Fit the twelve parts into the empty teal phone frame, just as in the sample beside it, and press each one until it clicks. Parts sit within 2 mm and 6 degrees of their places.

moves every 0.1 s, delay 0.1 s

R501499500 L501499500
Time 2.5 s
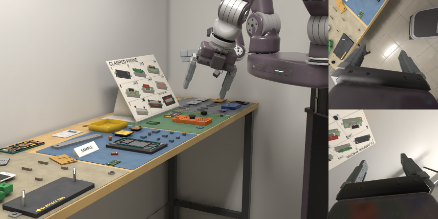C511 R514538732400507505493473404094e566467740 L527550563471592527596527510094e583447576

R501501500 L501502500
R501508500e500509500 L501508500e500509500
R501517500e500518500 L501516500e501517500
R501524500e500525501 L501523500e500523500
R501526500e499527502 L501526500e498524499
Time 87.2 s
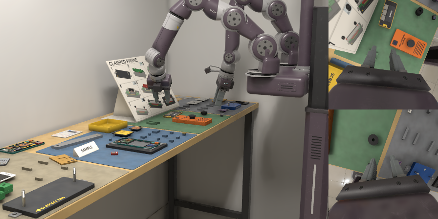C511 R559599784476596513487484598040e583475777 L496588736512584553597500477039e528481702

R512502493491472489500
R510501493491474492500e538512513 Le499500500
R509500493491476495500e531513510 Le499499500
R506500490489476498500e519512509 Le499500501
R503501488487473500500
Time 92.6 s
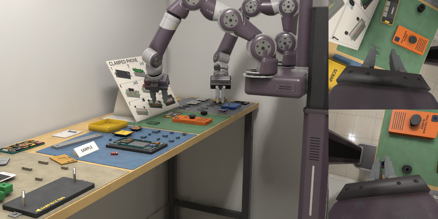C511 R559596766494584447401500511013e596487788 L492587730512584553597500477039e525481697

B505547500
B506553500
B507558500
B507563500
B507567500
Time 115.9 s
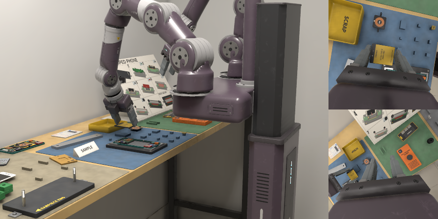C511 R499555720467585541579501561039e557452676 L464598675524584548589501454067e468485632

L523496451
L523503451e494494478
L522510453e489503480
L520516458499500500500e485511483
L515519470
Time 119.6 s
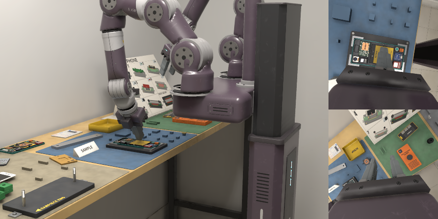C511 R499555720467585541579501561039e557452676 L478605645525584548589500454000e462487617

L500508500
L500511500
L500512500
hold
hold
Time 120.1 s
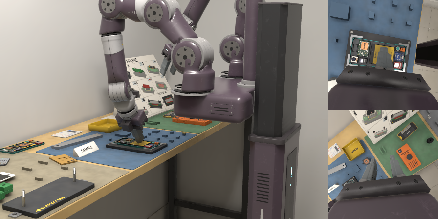C511 R500555720467585541579501561039e557452677 L478607645525584549589500454000e461489617

L500503500
L501494501
L504486504
L510479508500500501540
L521479518
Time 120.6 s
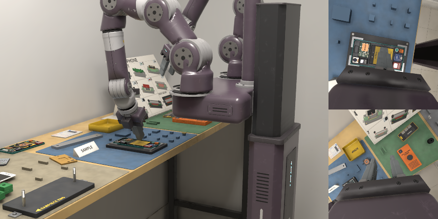C511 R499555720467585541579500561039e557452676 L479603646525584548589500454000e463486618

L531481529
L537485535
L539490537501500499500
L540494537
L539497537
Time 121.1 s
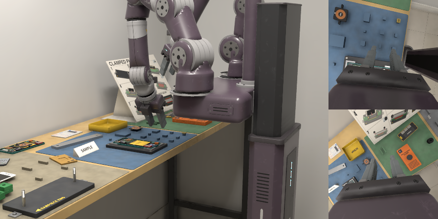C511 R499555720467585542579500561039e557452676 L495596662524585548589500454040e481478630

L539500537
L539503537
L537507535e533509526
L534511532
L526514524
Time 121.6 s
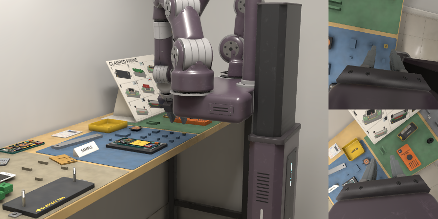C511 R499555720467585542579501561039e557452677 L514598681524585547589500454040e500479644

L516514514
L506509505
hold
L500500499
L500500499500500499500
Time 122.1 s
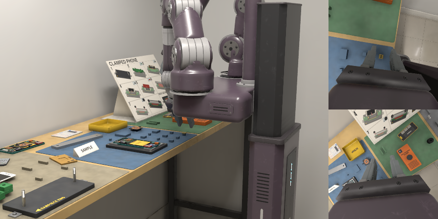C511 R499555720467585541579501561039e557452677 L520603687524584548589501454040e507485651

hold
hold
L498506498
L496513496500500501486
L496513496
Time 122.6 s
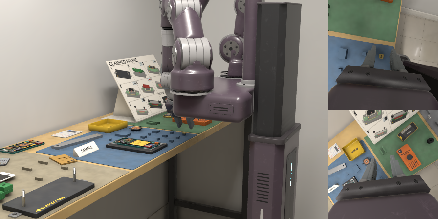C511 R499555720467585541579501561039e557452677 L519605686525584548589500454038e506486651

L498508498
L500503499
hold
hold
hold
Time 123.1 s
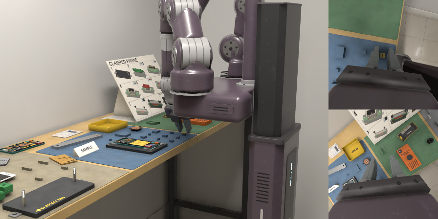C511 R499555720467585541579501561039e557452677 L519608686524585548589500454026e505490653

L500500499
L500500499501500500484
L500500499
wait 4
L498491496
L495481492
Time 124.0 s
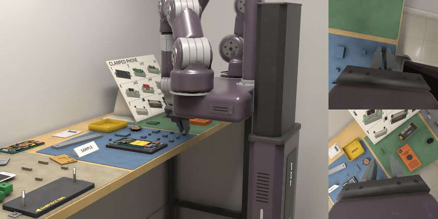C511 R499555720467585541579501561039e557452677 L519608686524584548589501454013e505490653

L488475481
L481476469
L475481461
L472487457
L471493456
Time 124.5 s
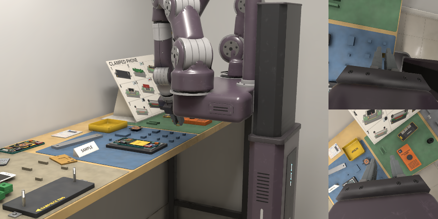C511 R499555720467585541579501561039e557452677 L511597674524584549589501454013e498479643

L472498456
L472503455499500501500
L471506455e458506468
L472512457e457512467
L475517461e461517467
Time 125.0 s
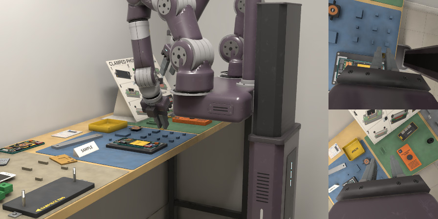C511 R499555720467585541579501561039e557452677 L497596652525584549589501454013e478479627

L483519472e471520476
L490517484e481518489
L496511494e490511497
L499504498e497504500
hold
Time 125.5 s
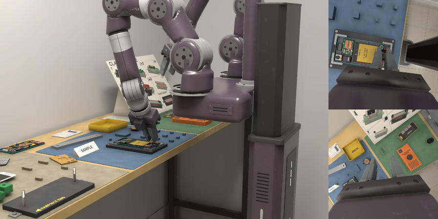C511 R499555720467585541579501561039e557452677 L489604640525584549589501454013e465487616

hold
hold
L500500500
L500501501
L501502501
L501502500
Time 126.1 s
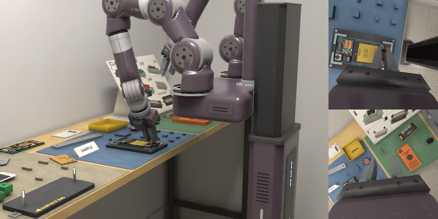C511 R499555720467585541579501561039e557452677 L489605640525584548589501454013e465487616

L500503499
hold
hold
L501499500499499501500
hold
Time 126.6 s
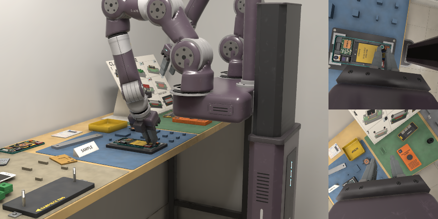C511 R499555720467585541579501561039e557452677 L489606640525584548589501454013e464489617

L501499499500500500500
hold
L500500500
L500500500500500500510
L500499500500500500504
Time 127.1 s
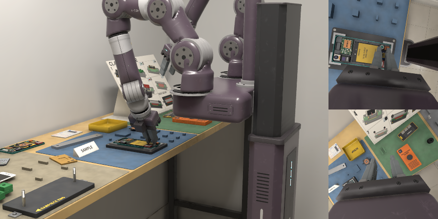C511 R499555720467585541579501561039e557452677 L489606640524584548589501454013e464489617

L501499499
L501495499
L501490499
L501491500
hold
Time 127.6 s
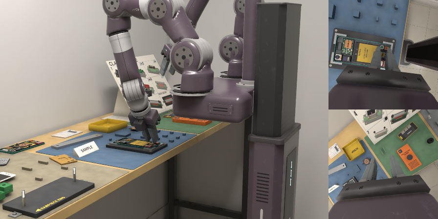C511 R499555720467585541579501561039e557452677 L489604640524584548589501454017e465487616

hold
L500499500500500500483
L500499500
hold
hold
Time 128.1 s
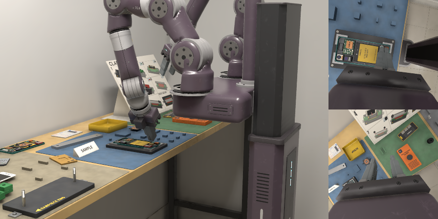C511 R499555720467585541579501561039e557452677 L489603640524584548589500454000e466485616

L500500500
L500504500
L501509500
L501510499
L501509499
L500509499
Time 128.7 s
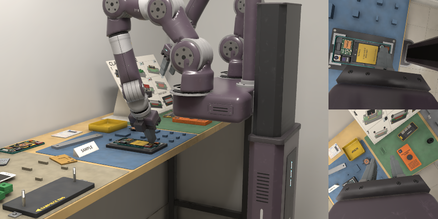C511 R499555720467585541579501561039e557452677 L489606640524584548589500454000e465489617

L500512499
hold
hold
hold
L501503500
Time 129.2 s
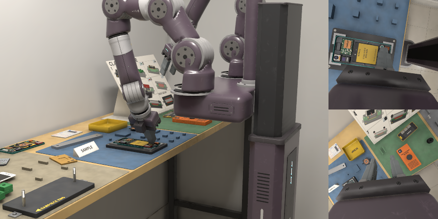C511 R500555720467585541579501561039e557452677 L489606640524583549589501454000e464489616

L501494500
L500487505
L498481512500500500540
L495480526500501500540
L491482539500501500540
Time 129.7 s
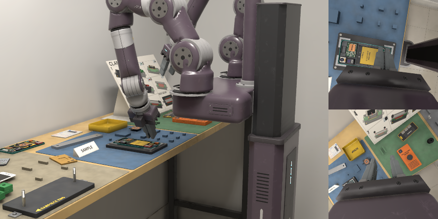C511 R499555720467585542579500561039e557452677 L489601643524584548589500454021e467484618

L488487547500501500525
L487491549
L487493549501501499500
L488495548
L487498549
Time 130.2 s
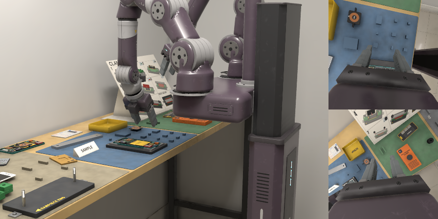C511 R499555720467585542579501561039e557452676 L482596668526584547588500453062e476478630

L486500550501501500500
L487502548
L487504547501501500500
L487508546
L488512542
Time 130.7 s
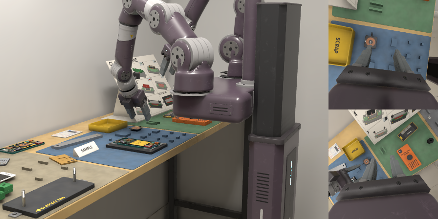C511 R499555720467585541579501561039e557452676 L475597693527584547587500451062e477484641

L491514531502500500500
L494514518
L497509507501500500500
hold
hold
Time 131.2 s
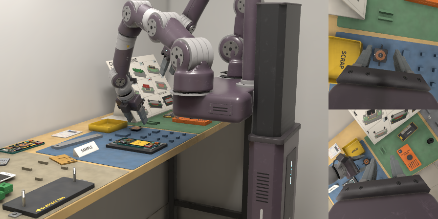C511 R499555720467585541579501561039e557452676 L471604705528583548587499450062e476495648

hold
L499499499
L499500499
L498507500500499500500
L497514500500498500492
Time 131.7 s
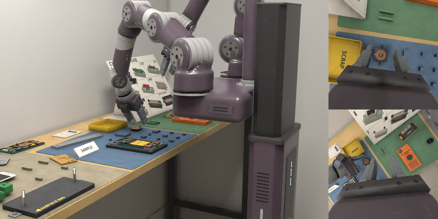C511 R499555720467585541579501561039e557452676 L471604705527583548587500451062e476495648

L497513500
L498508500
L500503499
hold
hold
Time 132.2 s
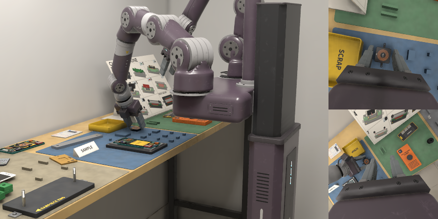C511 R499555720467585541579501561039e557452676 L470609705527583548588500452054e475500649

hold
L500499499500500500486
hold
hold
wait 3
L501490496
